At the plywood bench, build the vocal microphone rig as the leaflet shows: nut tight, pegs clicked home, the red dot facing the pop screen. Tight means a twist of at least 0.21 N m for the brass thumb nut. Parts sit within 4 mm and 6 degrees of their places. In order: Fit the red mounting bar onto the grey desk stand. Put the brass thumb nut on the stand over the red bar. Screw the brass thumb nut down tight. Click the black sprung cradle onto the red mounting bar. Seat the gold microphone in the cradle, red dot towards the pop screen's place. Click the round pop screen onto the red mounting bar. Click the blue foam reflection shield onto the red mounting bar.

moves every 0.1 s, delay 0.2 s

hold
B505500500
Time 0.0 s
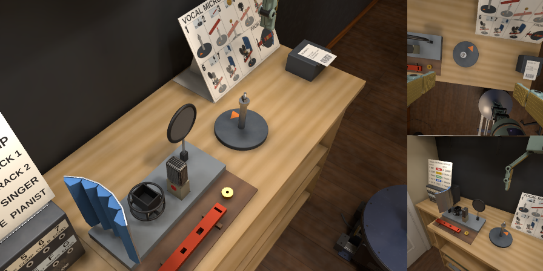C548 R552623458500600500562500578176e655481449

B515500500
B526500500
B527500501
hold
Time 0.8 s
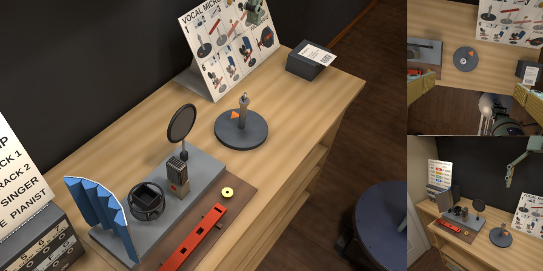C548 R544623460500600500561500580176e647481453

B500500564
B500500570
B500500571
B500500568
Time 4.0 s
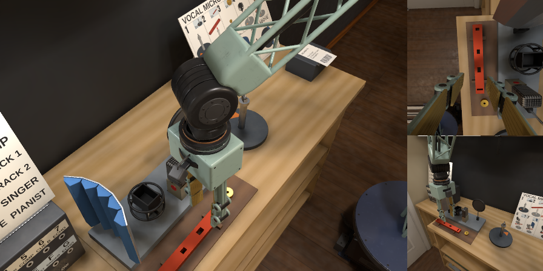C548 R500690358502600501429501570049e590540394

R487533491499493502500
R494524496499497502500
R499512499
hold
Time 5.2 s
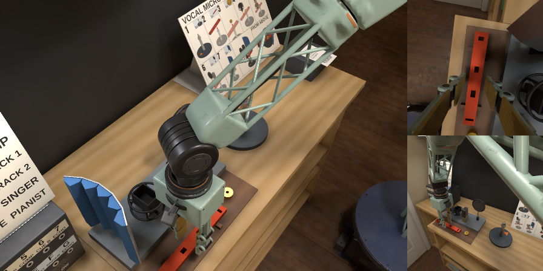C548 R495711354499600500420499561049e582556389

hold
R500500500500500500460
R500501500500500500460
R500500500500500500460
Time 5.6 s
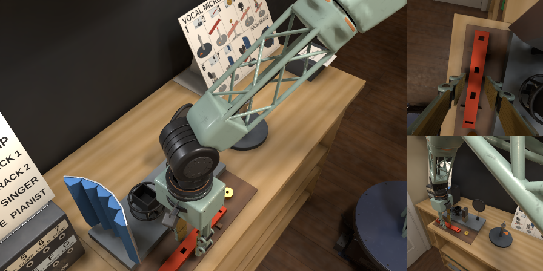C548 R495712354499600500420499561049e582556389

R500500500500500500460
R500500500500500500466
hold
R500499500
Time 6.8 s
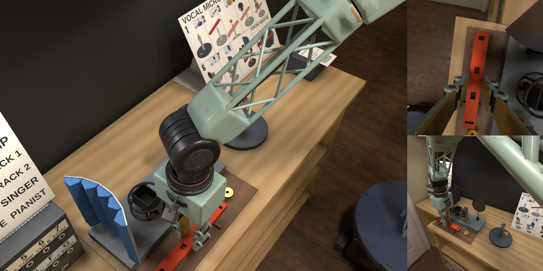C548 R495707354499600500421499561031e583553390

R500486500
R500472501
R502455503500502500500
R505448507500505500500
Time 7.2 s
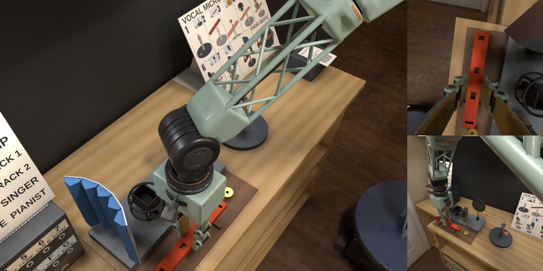C548 R495702354499600500421499561031e585550391

R511445515500510499500
R518448524500515499500
R525463534500521499500
R531476540500526499500
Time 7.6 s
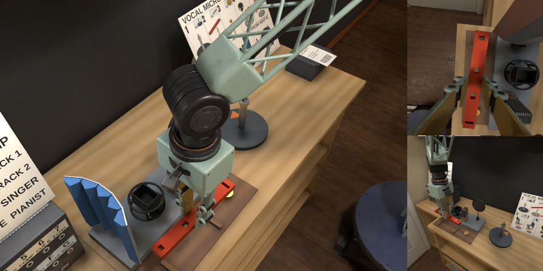C548 R500680361498600500432499573031e593534396

R533487544500529498500
R533492545500529498500
R533495545500529497500
R534495544501528498500
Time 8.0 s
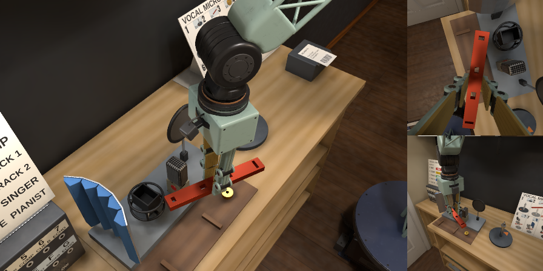C548 R511675377497600499461500592031e603518407

R533495544501528498500
R533494544501528498500
R533495544501529498500
R533495545501529498500
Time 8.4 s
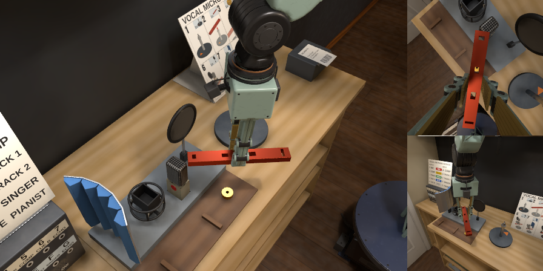C548 R525673395497600499501501600031e611508417

R530495545500529498500
R526495547500528498500
R518494549500528497500
R509495551501528498500
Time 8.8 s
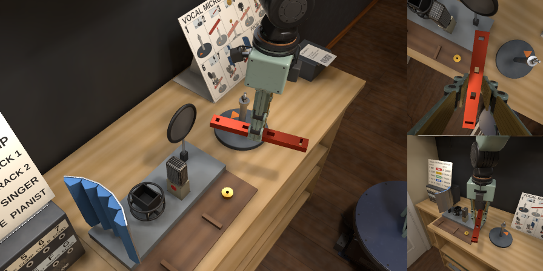C548 R537671413497600499541502591031e618499428

R499495554501529498500
R492496557501529499500
R483495560501528499500
R478497560501527500500
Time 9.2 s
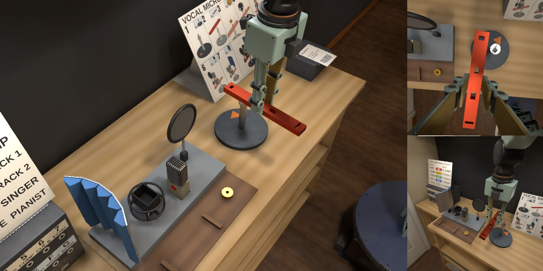C548 R538669435498600499574502567031e619498440

R477500556501525500500
R480506549502522501500
R487514531502514501500
R494519514502506501500
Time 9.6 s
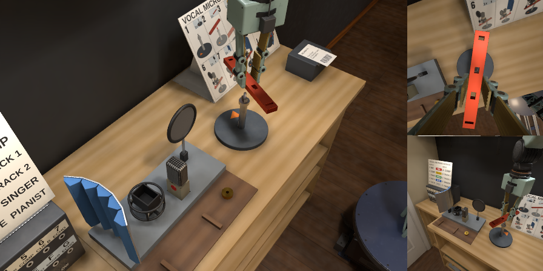C548 R530669458500600498593501536031e614502453

R498514503
hold
hold
hold
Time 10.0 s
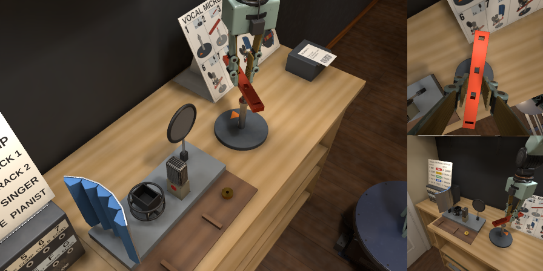C548 R529675461499600500595501531031e611505454

R499503500500501500500
R499507500
R499510500
R500510500
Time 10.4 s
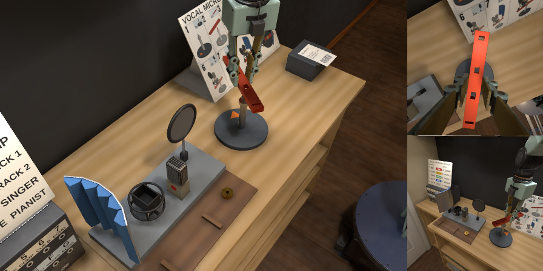C548 R528676461499600500595501530031e610505454

R500511500
R500513500
R500514500
R500512500
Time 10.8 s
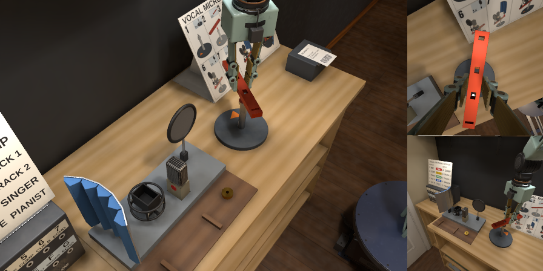C548 R528681461499600500595501530031e607508454

R500506500
R500501500
R500501500500500500500
hold
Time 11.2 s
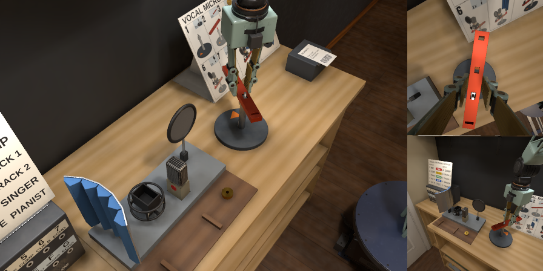C548 R528684461499600500595501530031e605510455

hold
R500502499500500500517
hold
hold
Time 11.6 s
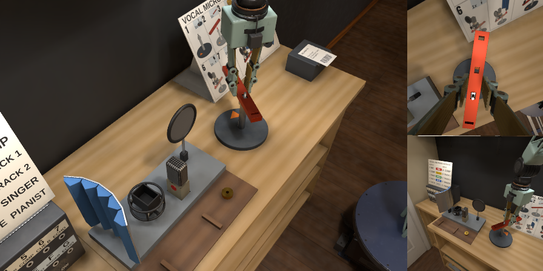C548 R528684461499600499595501530031e605510455

R500500500
R500497501
R500488500
R499476498500499500500
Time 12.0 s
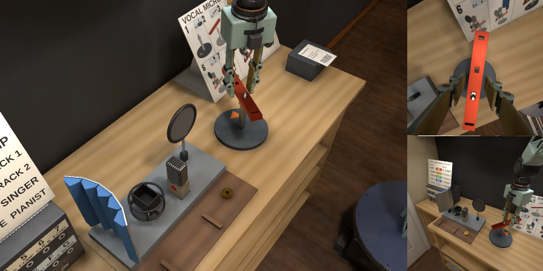C548 R528684461499600500595501530048e605510455

R495465490501494501500
R490464481501487500500
R484481468500480499500
R481499460500475499500
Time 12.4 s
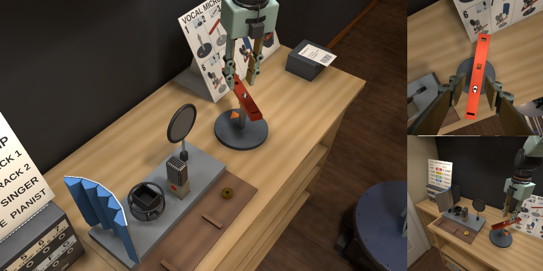C548 R526672457498600500592502538048e611504452

R482513456500472499500
R485513454500471500500
R490512454500471501500
R495513454499472501500
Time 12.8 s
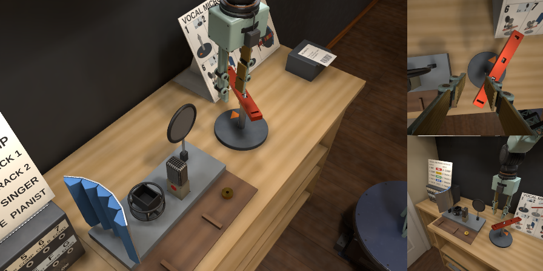C548 R519674440500600500571500570048e606509442

R499512453499472501500
R500511454499472501500
R500512453499472500500
R500511453499472500500
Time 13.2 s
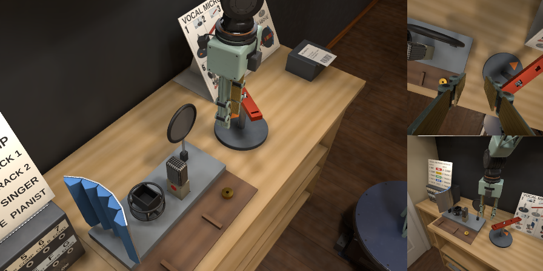C548 R518679422499600501538500592048e603512431

R500512454499472500500
R500514454499473500500
R500525458499475501500
R500535464499479501500
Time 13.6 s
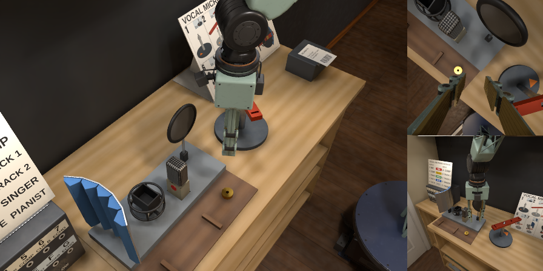C548 R518684402500600501499499600048e601517420

R501544476499486500500
R499545486498492500500
R500538496
R500527500499499501500
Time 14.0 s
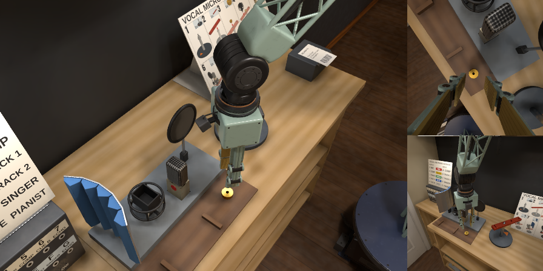C548 R518702391500600501475499597048e594527411

R501514501
hold
R500500501
hold
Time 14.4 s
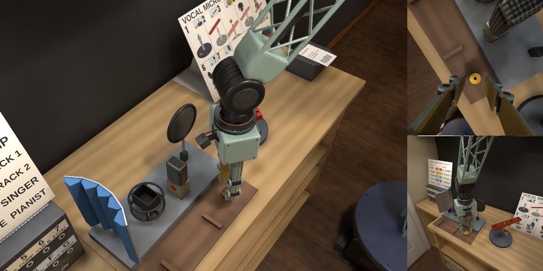C548 R518708391500600500475500597048e590532410

hold
R500500500
R500504500
R500513500
R500519500
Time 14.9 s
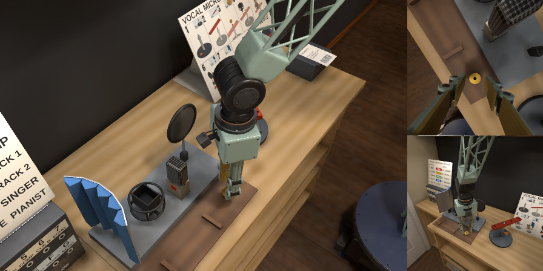C548 R518708391499600500475500597048e590532411

R500520499
R500514500
R500507500
hold
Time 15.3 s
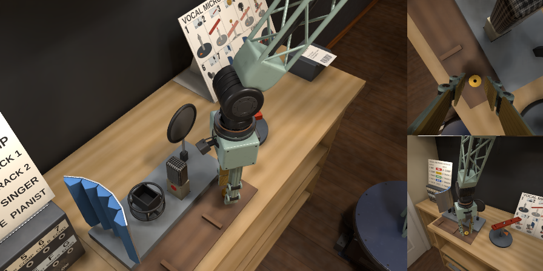C548 R518715391500600500475500597048e587537410

hold
R500500500499500500460
R500500500499500500460
R500500500500500500460
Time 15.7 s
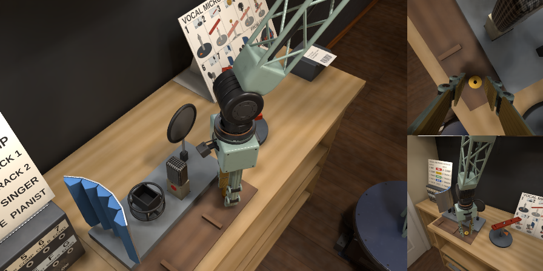C548 R518716391499600500475500597048e587537410

R500500500500500500462
hold
hold
R500497500
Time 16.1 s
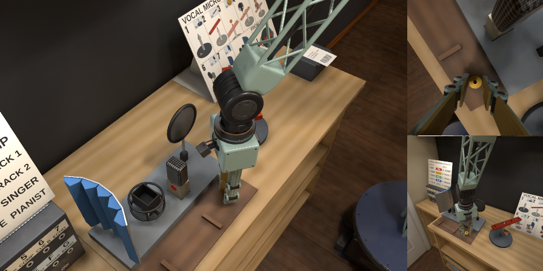C548 R518715391499600499475500597031e587537410

R500492500
R500488500
R500487500
R500491500
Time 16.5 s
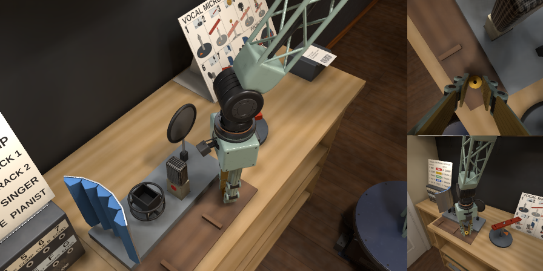C548 R518714391499600499475501597031e588535410

hold
hold
R500500500
hold
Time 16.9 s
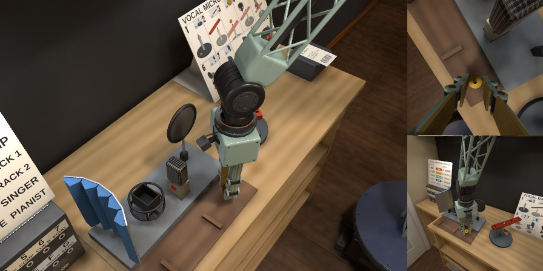C548 R518711391499600499475501597031e589533411

R500493501
R500483502500498500500
R499475509500490500500
R497475519501478500500
